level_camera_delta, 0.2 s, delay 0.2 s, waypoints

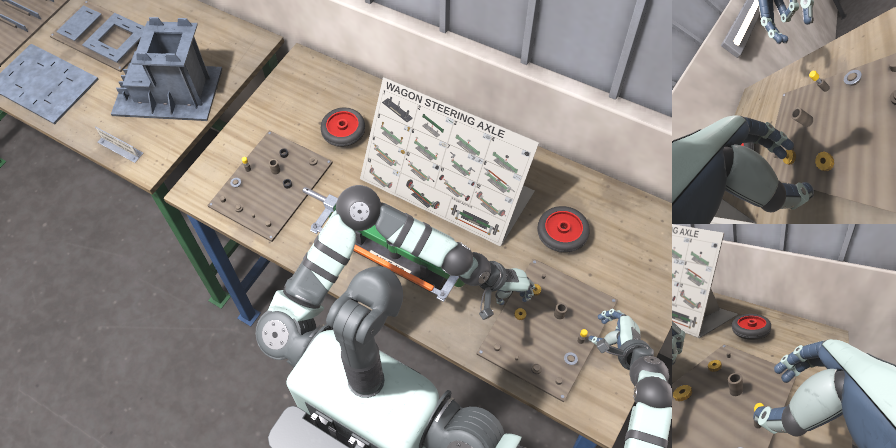R 389 1611 651, -53 77 36, 57 0 83, 40, tips 13 13 104, 20 66 105, 6 66 105, -8 34 55. L 220 1647 748, -1 100 -1, -97 -1 -23, 39, tips 12 -13 104, 20 -66 106, 6 -65 106, -8 -34 55. Base. Camera 1743, -10 86 51, 99 11 0

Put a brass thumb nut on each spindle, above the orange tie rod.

R499499500500500500501t500500500i500500500m500500500r500500499 L522549496500475500501t500500501i500500500m500500500r500500499 B500500500
